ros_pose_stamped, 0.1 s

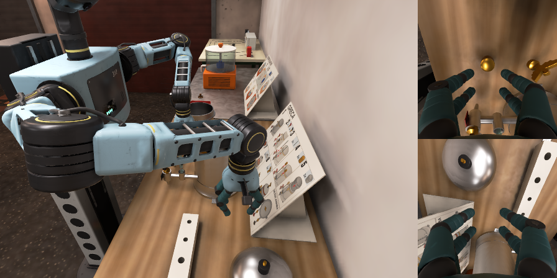R 520 -239 167, -1 4 -100, -99 -15 0, 41, tips 19 -29 131, 19 28 131, -19 29 131, -19 -29 131. L 303 175 75, 0 0 -100, 100 -1 0, 44, tips 19 30 131, 19 -30 131, -19 -30 131, -19 30 131. Base. Camera 492 -646 634, -9 83 -55, 100 10 -2
right_pose: {position: {x: 0.5199, y: -0.2386, z: 0.1668}, orientation: {x: -0.760, y: 0.650, z: 0.018, w: 0.014}}
right_gripper: {position: 0.0408}
right_thumb: {thumb_x: 0.0186, thumb_y: -0.0286, thumb_z: 0.1312}
right_index: {index_x: 0.0186, index_y: 0.0284, index_z: 0.1313}
right_middle: {middle_x: -0.0186, middle_y: 0.0285, middle_z: 0.1312}
right_ring: {ring_x: -0.0186, ring_y: -0.0286, ring_z: 0.1310}
left_pose: {position: {x: 0.3032, y: 0.1746, z: 0.0749}, orientation: {x: 0.710, y: 0.704, z: 0.001, w: 0.001}}
left_gripper: {position: 0.0438}
left_thumb: {thumb_x: 0.0186, thumb_y: 0.0301, thumb_z: 0.1311}
left_index: {index_x: 0.0186, index_y: -0.0300, index_z: 0.1311}
left_middle: {middle_x: -0.0186, middle_y: -0.0300, middle_z: 0.1311}
left_ring: {ring_x: -0.0186, ring_y: 0.0300, ring_z: 0.1310}
base: {forward: 0.0000, left: 0.0000, turn_left: 0.000}

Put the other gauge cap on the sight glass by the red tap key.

right_pose: {position: {x: 0.5602, y: -0.2841, z: 0.1397}, orientation: {x: -0.763, y: 0.646, z: 0.003, w: 0.008}}
right_gripper: {position: 0.0407}
right_thumb: {thumb_x: 0.0186, thumb_y: -0.0287, thumb_z: 0.1312}
right_index: {index_x: 0.0186, index_y: 0.0287, index_z: 0.1313}
right_middle: {middle_x: -0.0186, middle_y: 0.0290, middle_z: 0.1311}
right_ring: {ring_x: -0.0186, ring_y: -0.0288, ring_z: 0.1310}
left_pose: {position: {x: 0.3034, y: 0.1748, z: 0.0749}, orientation: {x: 0.710, y: 0.704, z: 0.001, w: 0.001}}
left_gripper: {position: 0.0437}
left_thumb: {thumb_x: 0.0186, thumb_y: 0.0301, thumb_z: 0.1315}
left_index: {index_x: 0.0186, index_y: -0.0299, index_z: 0.1315}
left_middle: {middle_x: -0.0186, middle_y: -0.0299, middle_z: 0.1314}
left_ring: {ring_x: -0.0186, ring_y: 0.0300, ring_z: 0.1314}
